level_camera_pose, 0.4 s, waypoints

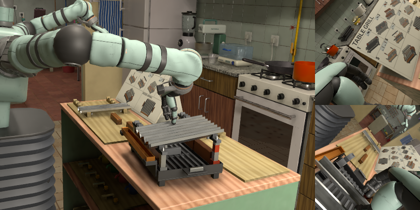R 53 325 1036, 10 99 7, -36 -3 93, 24, tips 12 21 105, 17 58 105, 4 58 106. L -255 223 1797, 0 100 -1, -100 0 -2, 40, tips 13 -13 104, 18 -65 105, 3 -66 105. Base. Camera 1340, 1 27 96, 100 -4 0
R513581509510599507464497593024t500500500i500500500m500500500 L436556699500600499400500498040t500500500i500500500m500500500 B500500500

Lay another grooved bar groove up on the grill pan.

R506574521511599507464498593025m500499500
